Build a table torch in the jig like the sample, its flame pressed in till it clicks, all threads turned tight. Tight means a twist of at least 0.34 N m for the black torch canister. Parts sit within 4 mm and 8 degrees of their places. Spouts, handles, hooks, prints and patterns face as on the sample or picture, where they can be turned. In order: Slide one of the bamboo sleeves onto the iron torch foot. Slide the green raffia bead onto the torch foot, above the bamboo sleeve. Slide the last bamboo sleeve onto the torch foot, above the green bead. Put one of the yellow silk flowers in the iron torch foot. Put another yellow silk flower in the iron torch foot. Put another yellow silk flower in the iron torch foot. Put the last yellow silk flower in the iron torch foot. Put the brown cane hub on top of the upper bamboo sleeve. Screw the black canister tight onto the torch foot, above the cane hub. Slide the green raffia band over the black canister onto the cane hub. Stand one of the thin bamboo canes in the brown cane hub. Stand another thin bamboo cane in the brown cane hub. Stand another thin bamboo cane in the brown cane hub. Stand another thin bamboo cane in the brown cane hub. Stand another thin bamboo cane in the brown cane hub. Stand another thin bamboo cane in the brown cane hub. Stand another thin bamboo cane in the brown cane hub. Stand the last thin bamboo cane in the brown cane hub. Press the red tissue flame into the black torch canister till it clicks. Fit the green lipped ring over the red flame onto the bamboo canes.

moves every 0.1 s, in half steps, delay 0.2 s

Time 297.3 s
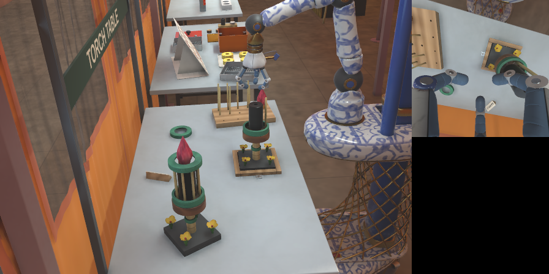C529 R539675665499600501478500402046t500469632i527516633m473515633e619590670

R470532601503464499500
R470534601503464499500
R470534601501466498500e455520545
R470532601500466500500
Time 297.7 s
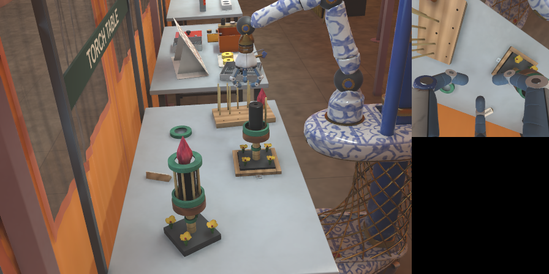C529 R532682687499600500504500400046t500469632i527516633m473515633e611592675

R469532603500464500500
R470532601502464501500
R471532600503466499500
R470532601501466498500
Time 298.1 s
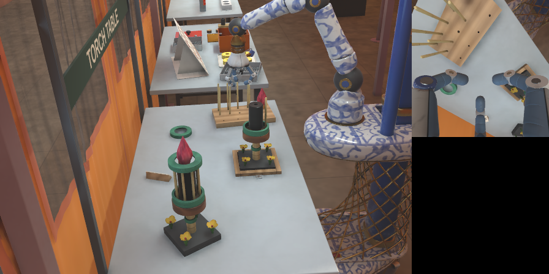C529 R526689708500600499530500404046t500469632i527516633m473515633e600597685

R470532597500466500500
R473528585502470501500
R479522567502476501500
R485514547502482501500
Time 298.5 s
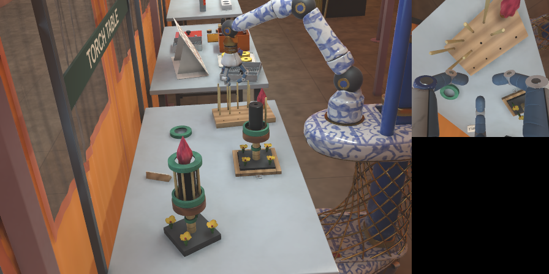C529 R519696729500600499552499415046t500469632i527516633m473515633e591605697

R491508530502490501500
R495502511502496501500
hold
R500500500
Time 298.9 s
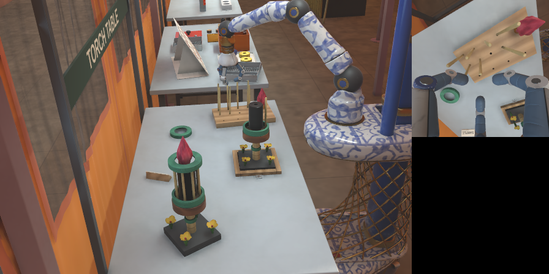C529 R517699738500600500561500421046t500469632i527516633m473515633e587611704

hold
Rt500502500i498499500m503499500
R502508504t500504500i496498500m505497500
R505518508i496498500
